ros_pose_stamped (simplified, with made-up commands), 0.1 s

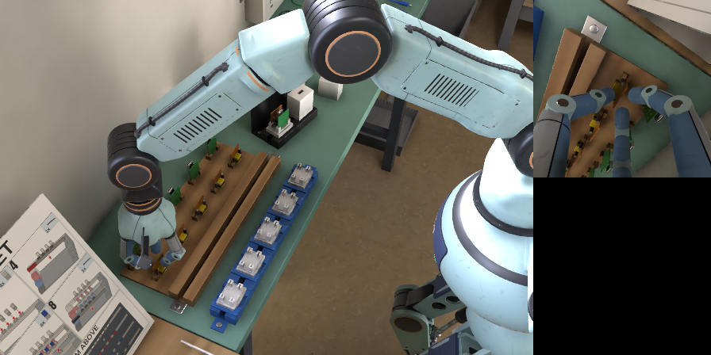R 552 212 53, 0 1 -100, 98 -21 0, 19, tips 0 -18 146, 15 9 147, -15 9 147. Base. Camera 215 805 1031, 15 -63 -76, -97 -23 0
pose: {position: {x: 0.5522, y: 0.2120, z: 0.0535}, orientation: {x: -0.777, y: -0.629, z: -0.001, w: 0.003}}
gripper: {position: 0.0191}
thumb: {thumb_x: 0.0000, thumb_y: -0.0182, thumb_z: 0.1464}
index: {index_x: 0.0149, index_y: 0.0086, index_z: 0.1468}
middle: {middle_x: -0.0151, middle_y: 0.0086, middle_z: 0.1467}
base: {forward: 0.0000, left: 0.0000, turn_left: 0.000}

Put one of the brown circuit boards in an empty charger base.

pose: {position: {x: 0.5521, y: 0.2120, z: 0.0468}, orientation: {x: -0.777, y: -0.629, z: -0.002, w: 0.003}}
gripper: {position: 0.0089}
thumb: {thumb_x: 0.0000, thumb_y: -0.0132, thumb_z: 0.1464}
index: {index_x: 0.0099, index_y: 0.0056, index_z: 0.1468}
middle: {middle_x: -0.0101, middle_y: 0.0056, middle_z: 0.1467}
